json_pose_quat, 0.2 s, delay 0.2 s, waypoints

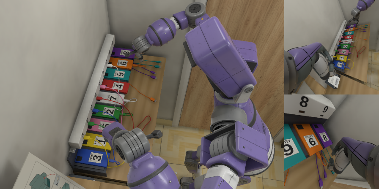R 443 -414 973, -18 -4 -98, 44 -90 -5, 5, tips 18 33 106, 18 62 108, 7 44 74, -10 40 66. L 392 234 1263, 0 0 -100, -71 70 0, 5, tips 17 -32 106, 18 -62 108, 6 -43 74, -10 -41 66. Base. Camera 256 595 2078, 10 -57 -82, -98 -17 0
{"right": {"position": [0.443, -0.414, 0.973], "rotation": [0.003, -0.969, -0.229, 0.094], "gripper": 0.005, "thumb": [0.018, 0.033, 0.106], "index": [0.018, 0.062, 0.108], "middle": [0.007, 0.044, 0.074], "ring": [-0.010, 0.040, 0.066]}, "left": {"position": [0.392, 0.234, 1.263], "rotation": [0.002, 0.385, -0.923, 0.000], "gripper": 0.005, "thumb": [0.017, -0.032, 0.106], "index": [0.018, -0.062, 0.108], "middle": [0.006, -0.043, 0.074], "ring": [-0.010, -0.041, 0.066]}, "base": [0.000, 0.000, 0.000]}

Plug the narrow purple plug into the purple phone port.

{"right": {"position": [0.439, -0.416, 0.992], "rotation": [0.004, -0.914, -0.395, 0.088], "index": [0.017, 0.061, 0.108], "middle": [0.007, 0.044, 0.073]}, "left": {"position": [0.391, 0.233, 1.263], "rotation": [0.002, 0.391, -0.920, -0.002], "thumb": [0.018, -0.032, 0.107], "middle": [0.006, -0.043, 0.073]}}
